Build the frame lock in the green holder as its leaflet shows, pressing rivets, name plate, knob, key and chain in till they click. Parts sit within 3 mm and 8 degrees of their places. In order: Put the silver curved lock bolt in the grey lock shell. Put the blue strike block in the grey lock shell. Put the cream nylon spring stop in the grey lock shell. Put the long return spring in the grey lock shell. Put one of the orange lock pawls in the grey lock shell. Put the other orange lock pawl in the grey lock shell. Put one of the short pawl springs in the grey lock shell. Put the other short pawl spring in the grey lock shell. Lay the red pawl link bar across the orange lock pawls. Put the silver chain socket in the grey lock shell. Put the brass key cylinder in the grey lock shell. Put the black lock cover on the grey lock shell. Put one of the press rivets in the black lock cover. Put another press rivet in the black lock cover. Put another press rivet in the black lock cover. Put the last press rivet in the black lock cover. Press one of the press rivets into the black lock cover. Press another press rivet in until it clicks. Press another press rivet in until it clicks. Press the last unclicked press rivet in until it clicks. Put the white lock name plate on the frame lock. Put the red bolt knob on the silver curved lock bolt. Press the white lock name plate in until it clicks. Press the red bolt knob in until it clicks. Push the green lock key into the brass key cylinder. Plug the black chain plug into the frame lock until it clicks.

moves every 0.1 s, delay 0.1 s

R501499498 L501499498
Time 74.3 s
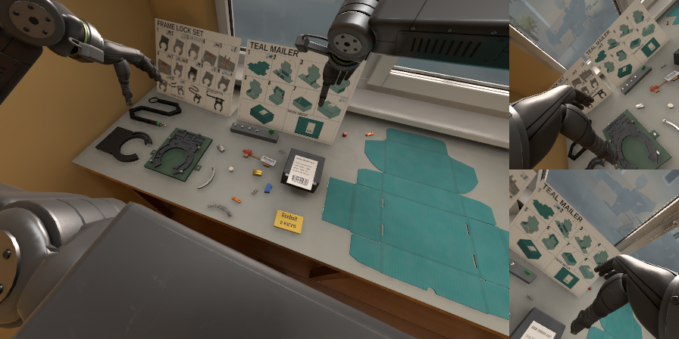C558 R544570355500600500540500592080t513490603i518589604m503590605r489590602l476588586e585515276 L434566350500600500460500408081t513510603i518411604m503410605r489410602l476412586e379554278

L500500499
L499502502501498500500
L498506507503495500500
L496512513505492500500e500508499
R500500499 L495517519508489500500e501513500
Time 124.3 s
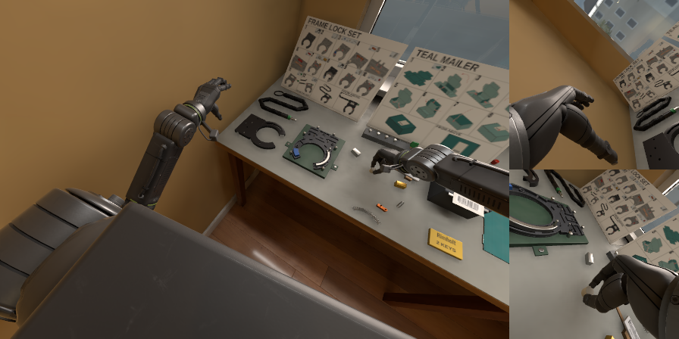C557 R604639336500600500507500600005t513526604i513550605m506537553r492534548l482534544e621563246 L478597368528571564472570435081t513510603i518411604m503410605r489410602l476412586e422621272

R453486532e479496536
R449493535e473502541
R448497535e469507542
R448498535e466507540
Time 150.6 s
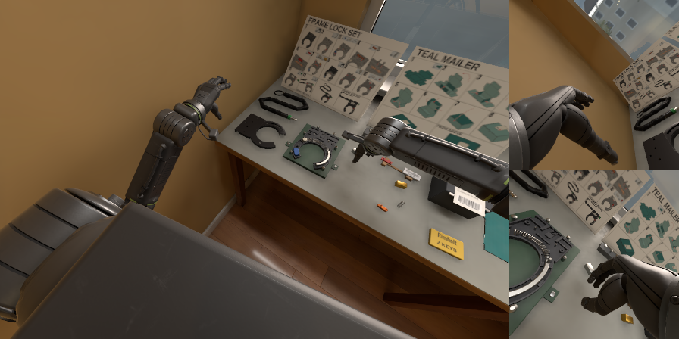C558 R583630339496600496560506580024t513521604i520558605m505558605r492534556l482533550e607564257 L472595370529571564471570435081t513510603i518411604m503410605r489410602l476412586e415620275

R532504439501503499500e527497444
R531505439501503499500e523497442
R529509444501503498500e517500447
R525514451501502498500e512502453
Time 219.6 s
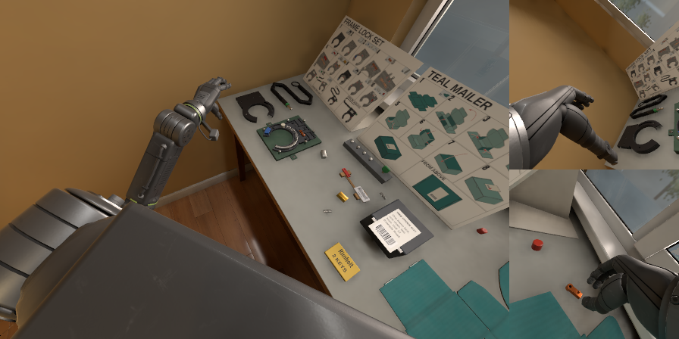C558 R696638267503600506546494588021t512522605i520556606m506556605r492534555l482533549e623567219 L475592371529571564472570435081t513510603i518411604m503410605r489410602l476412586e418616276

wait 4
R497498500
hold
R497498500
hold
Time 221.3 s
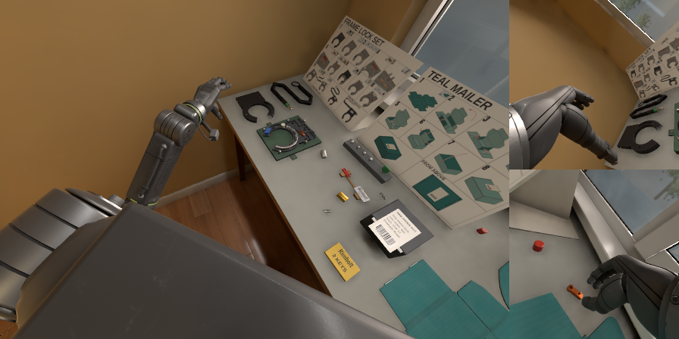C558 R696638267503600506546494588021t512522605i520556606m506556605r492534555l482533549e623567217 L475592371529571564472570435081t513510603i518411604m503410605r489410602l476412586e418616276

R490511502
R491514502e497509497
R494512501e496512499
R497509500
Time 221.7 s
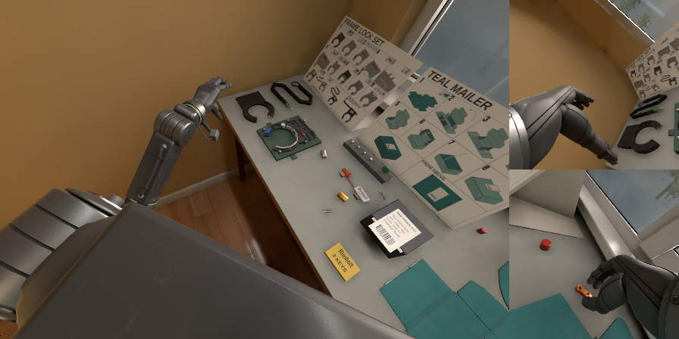C558 R693642268503600506546494588021t512522605i520556606m506556605r492534555l482533549e623567216 L475592371529571564472570435081t513510603i518411604m503410605r489410602l476412586e418616276

hold
R498501500
hold
hold
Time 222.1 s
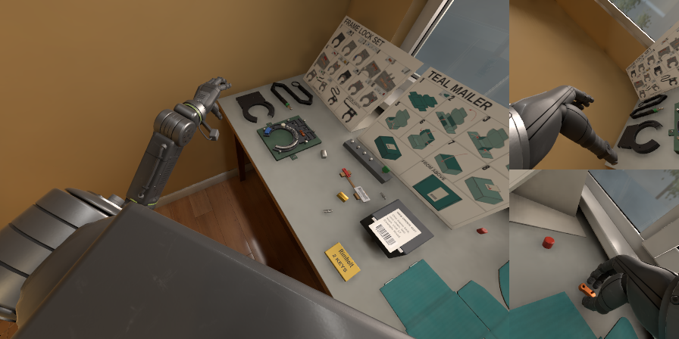C558 R693643268503600505546494588021t512523604i520556606m506556605r492534555l482533549e622570216 L475592371529571564472570435081t513510603i518411604m503410605r489410602l476412586e419616276

hold
Rt501503500i500496500m500497500
R499500500t501505500i500494500m500495500
Ri500494500
Rt500505500i500493500m500495500
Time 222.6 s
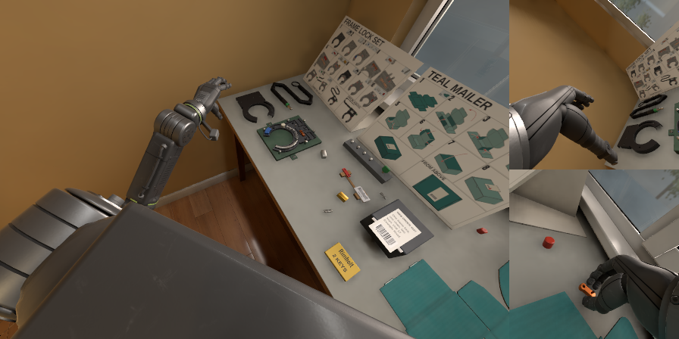C558 R693643268503600505546494588017t512523605i520553606m506554605r492534555l482533549e622570216 L475592371529571564472570435081t513510603i518411604m503410605r489410602l476412586e419616276

Rt500505500i500493500m500495500
Rt500505500i500493500m500495500
Rt500506500i499494499m500495500
Rt500501500i499498499m500495500
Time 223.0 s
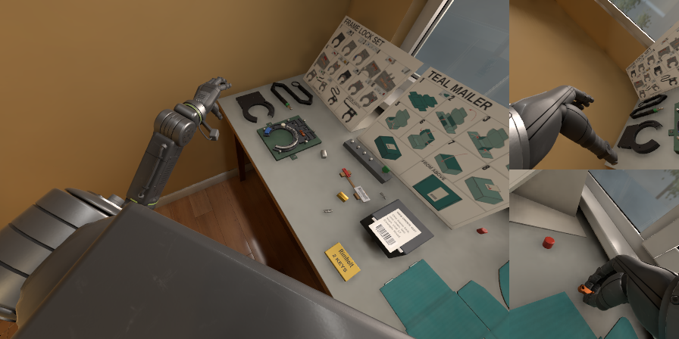C558 R693643268503600505546494588007t512527605i521546606m506548605r492534555l482533549e622570216 L475592371529571564472570435081t513510603i518411604m503410605r489410602l476412586e419616276

Rt501507498i499495498m500498499
Rt501512496i498494498m499497497r500500498l501500499
Rt502514495i498493498m499496497l501500498
R499500500r500500497
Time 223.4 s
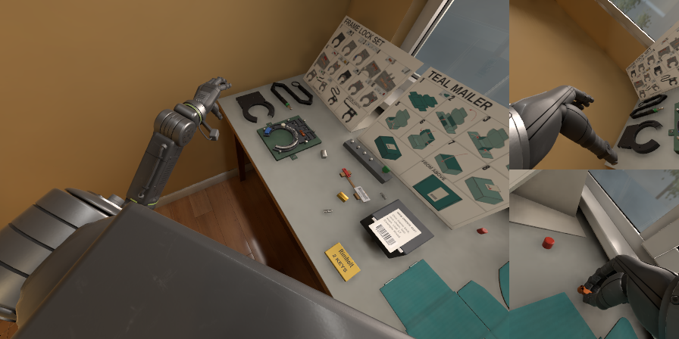C558 R693643268503600505546494588005t512528605i521545606m506546605r492534555l482533549e622570216 L475592371529571564472570435081t513510603i518411604m503410605r489410602l476412586e419616276

Ri498492497m500495498l500500498
Rr500500498l500500498
hold
Rr500500498l500500498
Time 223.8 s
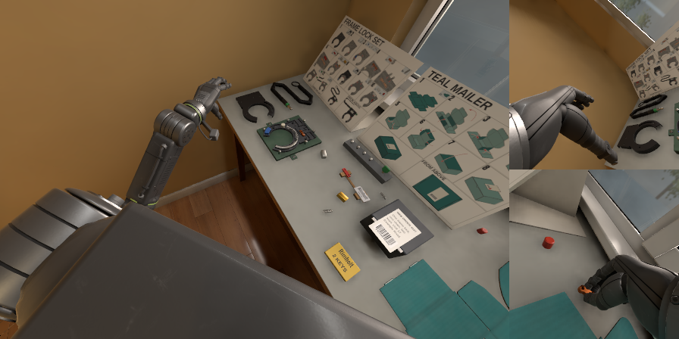C558 R693643268503600505546494588004t512528605i520544606m506546605r492534552l482533546e622570216 L475592371529571564472570435081t513510603i518411604m503410605r489410602l476412586e418616276

hold
R499498500
R499497500r500500498l500501498
R499494500
R498491499
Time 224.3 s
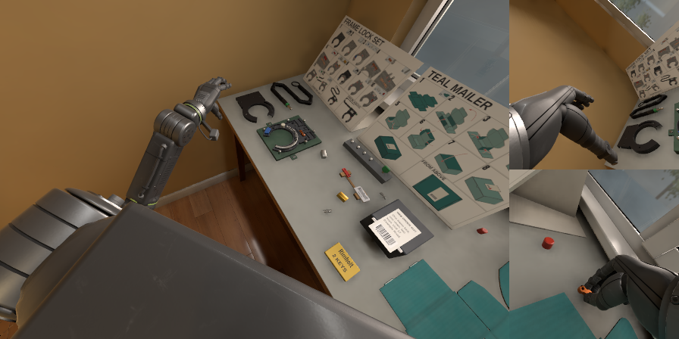C558 R693643268502600505546494588004t512528605i520544606m506546605r492534550l482534544e622570216 L475592371529571564472570435081t513510603i518411604m503410605r489410602l476412586e418616276

R498487499r500501499l500501499
R498484498
R496479498
R494476497
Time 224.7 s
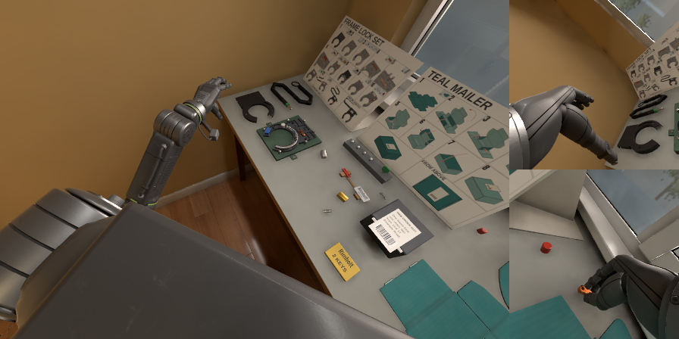C558 R693639268503600505546494588004t512528605i520544606m506546605r492534548l482535543e623567213 L475592371529571564472570435081t513510603i518411604m503410605r489410602l476412586e418616276

R491472496m499495497r500501499
R488470494
R485471493
R483474492
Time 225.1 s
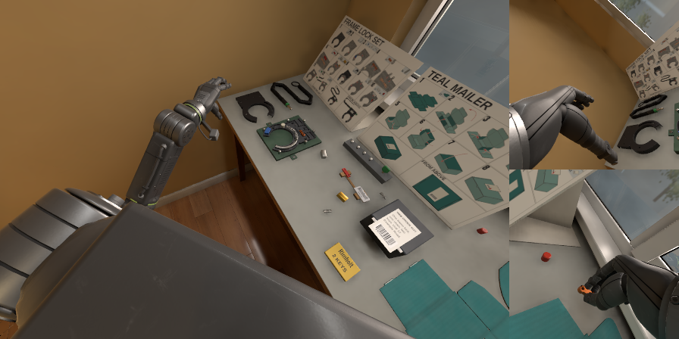C558 R690630267503600505546494588004t512528605i520544606m505546605r492535547l482535543e623560205 L475592371529571564472570435081t513510603i518411604m503410605r489410602l476412586e418616276

R484479493
R486483494
R491489496
R495494497500500500500
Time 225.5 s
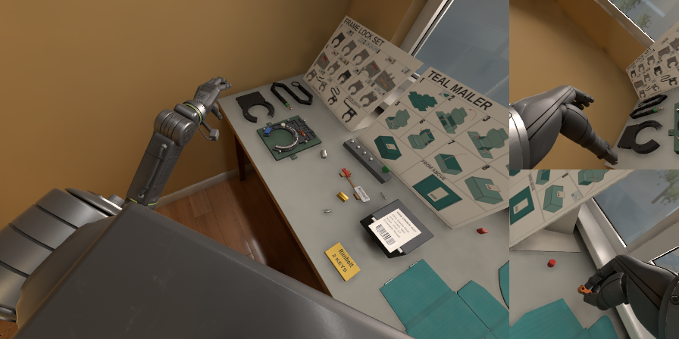C558 R685623265503600505546494588004t512528605i520544606m505546605r492535547l482535543e622555197 L475592371529571564472570435081t513510603i518411604m503410605r489410602l476412586e418616276

hold
hold
hold
B500501500
B503507495
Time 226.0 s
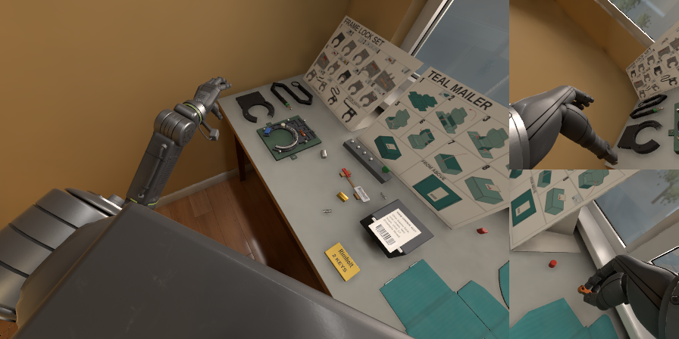C558 R685623264503600505547494588004t512528605i520544606m505546605r492535547l482535543e622554195 L475592371529571564472570435081t513510603i518411604m503410605r489410602l476412586e418616276

B509517486
R497498502 B516529477
B522540469
B527548463
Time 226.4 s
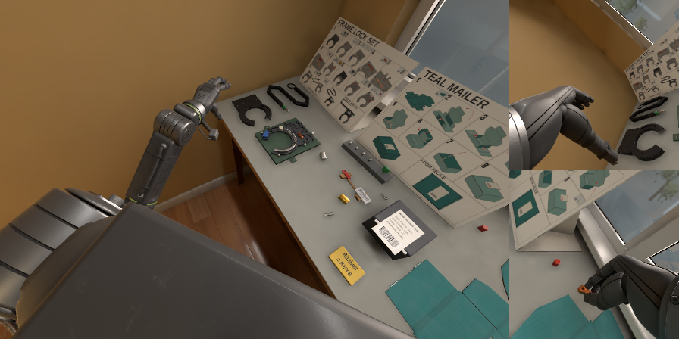C558 R686620267503600506548494588004t512528605i520544606m505546605r492535547l482535543e624551199 L478589377530571564471571436081t513510603i518411604m503410605r489410602l476412586e420613281

B529553459
B530554458
Rt501513496m500495498r499501499 B529552459
B526547463
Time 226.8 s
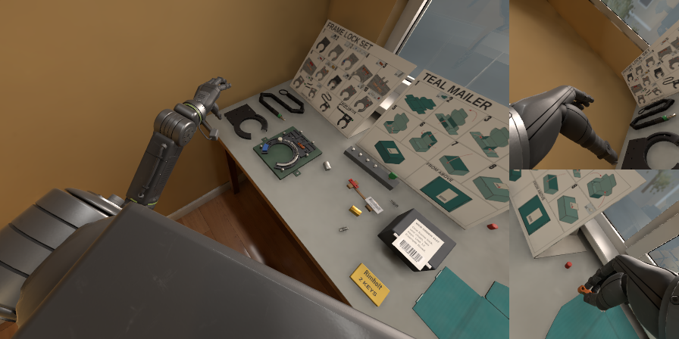C557 R684622265503600505547494588004t512528605i520544606m505546605r492535547l482535543e623554196 L475592374529571564471570435081t513510603i518411604m503410605r489410602l476412586e419616276

B521539470
B515528478
B509516487
hold
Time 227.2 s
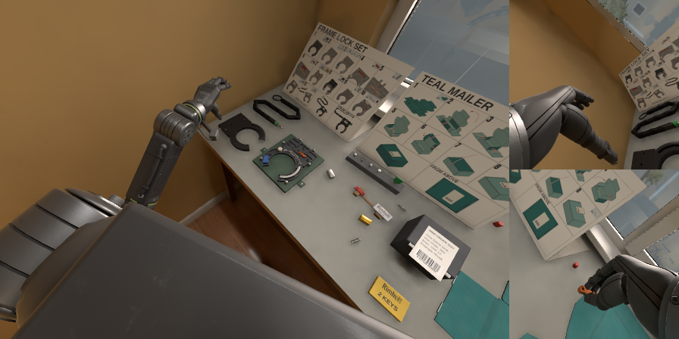C558 R685623262503600505547494588004t511528605i520544606m506547605r491536547l482535543e624555192 L475593369529571564472570435081t513510603i518411604m503410605r489410602l476412586e419617272

R502501497
Ri499494498
hold
hold
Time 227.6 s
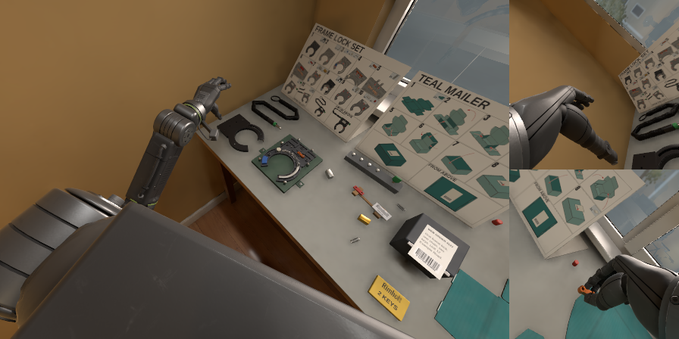C558 R688625266503600506546494589004t511528605i520544606m506547605r491536547l482535543e626556197 L478594372528571565472570435081t513510603i518411604m503410605r489410602l476412586e422618276

R493498504
R487498507500501500500
R477497513500503500500
R467496520500504500500
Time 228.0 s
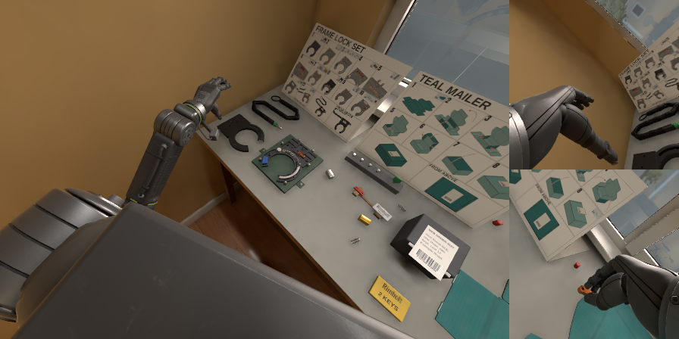C558 R686625267503600505547494588004t511529604i521544606m506547605r491536547l482535543e626556196 L478594372528571564472570435081t513510603i518411604m503410605r489410602l476412586e422618276

R456496528500505500500
R448496534500505500500t503513496
R443497538501506500500
R442498538501506500500
